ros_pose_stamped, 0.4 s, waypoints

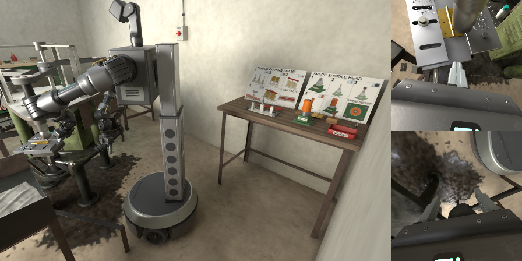R 414 -106 525, 8 12 -99, -86 51 0, 81. L 617 53 703, 62 -17 -76, -26 -96 0, 0. Base. Camera -327 1132 1330, 5 -90 -44, -100 -6 0
right_pose: {position: {x: 0.4137, y: -0.1064, z: 0.5255}, orientation: {x: -0.496, y: 0.865, z: 0.035, w: 0.064}}
right_gripper: {position: 0.0815}
left_pose: {position: {x: 0.6174, y: 0.0533, z: 0.7031}, orientation: {x: 0.931, y: -0.125, z: 0.340, w: 0.045}}
left_gripper: {position: 0.0000}
base: {forward: 0.0000, left: 0.0000, turn_left: 0.000}

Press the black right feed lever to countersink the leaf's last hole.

right_pose: {position: {x: 0.4128, y: -0.1074, z: 0.5096}, orientation: {x: -0.496, y: 0.865, z: 0.033, w: 0.063}}
left_pose: {position: {x: 0.6183, y: 0.0531, z: 0.7022}, orientation: {x: 0.931, y: -0.125, z: 0.340, w: 0.045}}
base: {forward: 0.0003, left: 0.0000, turn_left: 0.000}
